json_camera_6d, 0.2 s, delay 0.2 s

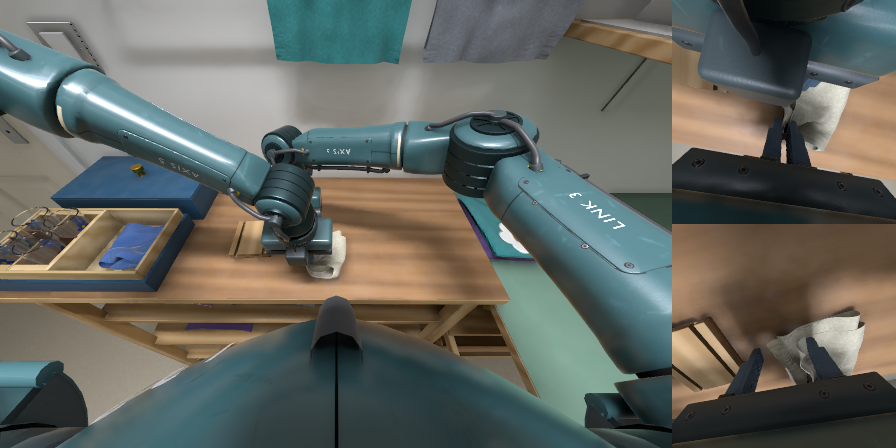R -82 33 515, 4 81 59, 100 -2 -3, 60. L -62 69 458, 0 50 87, 100 0 0, 8. Base. Head 0 48. Camera 426, 0 -67 -74
{"right": {"position": [-0.082, 0.033, 0.515], "rotation": [0.013, -0.588, 0.809, 0.999, -0.022, -0.032], "gripper": 0.060}, "left": {"position": [-0.062, 0.069, 0.458], "rotation": [0.005, -0.866, 0.500, 1.000, 0.004, -0.004], "gripper": 0.008}, "base": [0.000, 0.000, 0.000], "head": [0.002, 0.839]}

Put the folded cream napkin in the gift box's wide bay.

{"right": {"position": [-0.082, 0.035, 0.517], "rotation": [0.014, -0.588, 0.809, 0.999, -0.030, -0.039], "gripper": 0.060}, "left": {"position": [-0.061, 0.067, 0.455], "rotation": [0.005, -0.866, 0.500, 1.000, 0.004, -0.004], "gripper": 0.006}, "base": [0.000, 0.000, 0.000], "head": [0.002, 0.838]}
